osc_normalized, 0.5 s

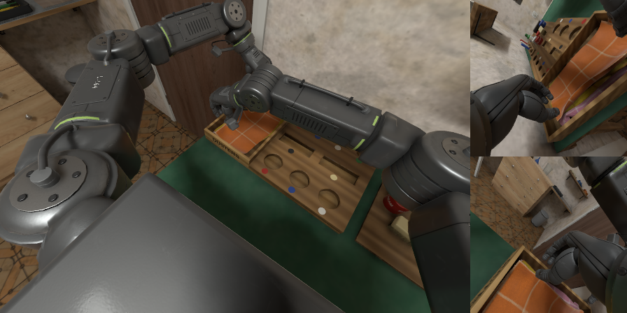R 411 295 890, 12 16 -98, 10 98 17, 19, tips 15 19 105, 17 50 105, 3 50 105, -10 50 102, -23 52 92. L 586 279 890, 19 -2 -98, 9 100 0, 19, tips 16 -28 105, 18 -60 105, 3 -60 105, -10 -61 102, -23 -62 92. Base. Head 34 57. Camera 112 42 1282, 44 30 -84, 57 -82 0

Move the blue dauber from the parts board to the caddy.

[-0.036, -0.079, 0.130, 0.000, 0.000, 0.000, 0.52, 0.000, 0.000, 0.000, 0.000, 0.000, 0.000, 0.000, 0.000, 0.000, 0.000, 0.000, 0.000, 0.000, 0.000, 0.000, -0.047, -0.074, 0.130, 0.000, 0.000, 0.000, 0.54, 0.000, 0.000, 0.000, 0.000, 0.000, 0.000, 0.000, 0.000, 0.000, 0.000, 0.000, 0.000, 0.000, 0.000, 0.000, 0.000, 0.000, 0.000, 0.000, 0.000]
